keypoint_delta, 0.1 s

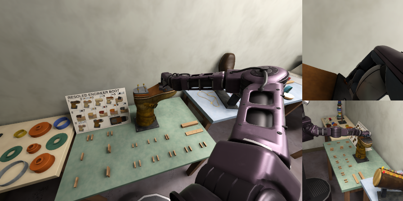R 72 341 581, -14 84 52, -22 -54 81, 0, tips 18 37 67, 14 42 105, 5 37 63, -9 34 56, -19 32 50. Base. Camera 682, 0 65 76, 100 0 0

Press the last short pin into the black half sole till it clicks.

R499482502500501497500501498t500499501i501494498m500500500r500500500l500500500 B500500500
